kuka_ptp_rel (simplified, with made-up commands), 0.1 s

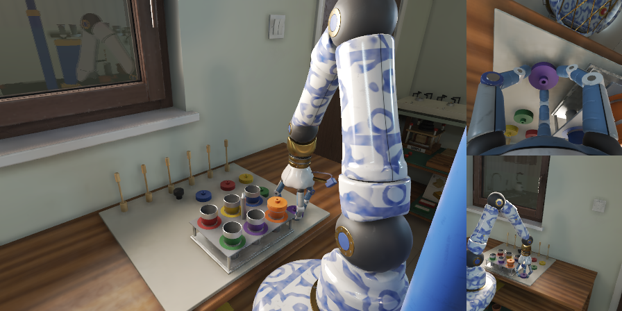R joints 25 15 -8 131 4 34 -117, 341 -177 28, 0 0 -100, 15 99 0, 46, tips 0 -32 146, 26 16 146, -26 15 146. Torso joints 430. Base. Camera -76 410 522, 69 -59 -42, -65 -76 0

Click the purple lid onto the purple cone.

PTP_REL {A1 -0.02, A2 -0.08, A3 -0.02, A4 -0.01, A5 -0.02, A6 0.09, A7 0.02}
GRIP(28.2)
SET_thumb({thumb_x 0.0, thumb_y 3.2, thumb_z -2.6})
SET_index({index_x -3.8, index_y -2.3, index_z -3.8})
SET_middle({middle_x 3.9, middle_y -2.3, middle_z -3.5})
